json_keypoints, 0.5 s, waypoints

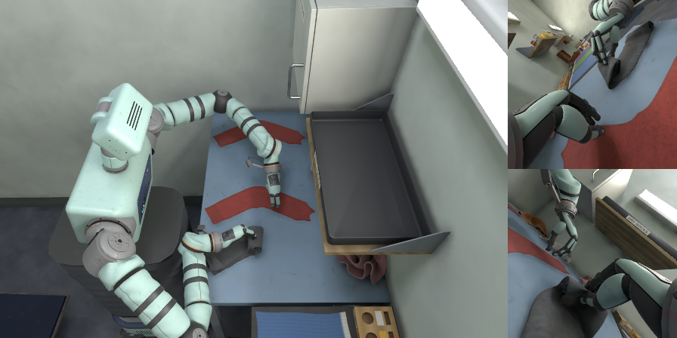R 454 -74 50, 64 19 -74, 71 21 67, 1, tips 13 29 105, 18 42 105, 4 42 106. L 532 68 38, 3 -14 -99, -20 97 -15, 9, tips 13 -29 104, 18 -50 105, 3 -50 105. Base. Camera 485 -621 1072, -2 63 -77, 100 0 -2
{"right": {"points": [376.6, -96.2, 139.1, 446.2, -75.8, 43.0, 460.9, -71.4, 56.8], "thumb": [12.9, 28.9, 104.8], "index": [18.0, 41.8, 105.4], "middle": [3.7, 42.3, 106.1]}, "left": {"points": [528.7, 85.0, 157.0, 529.6, 81.9, 36.2, 535.2, 54.2, 40.4], "thumb": [12.5, -28.6, 104.3], "index": [17.7, -49.7, 104.8], "middle": [3.2, -49.9, 105.1]}, "base": [0.0, 0.0, 0.000]}

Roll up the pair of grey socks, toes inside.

{"right": {"points": [365.8, -105.6, 131.7, 433.6, -79.1, 35.8, 447.4, -73.7, 49.1], "thumb": [18.5, 66.7, 82.7], "index": [14.3, 16.0, 90.1], "middle": [4.5, 27.5, 96.9]}, "left": {"points": [528.5, 85.0, 157.1, 529.5, 82.1, 36.3, 535.2, 53.9, 40.5], "thumb": [12.6, -28.4, 104.4], "index": [17.7, -49.8, 104.8]}, "base": [-0.1, 0.0, 0.000]}
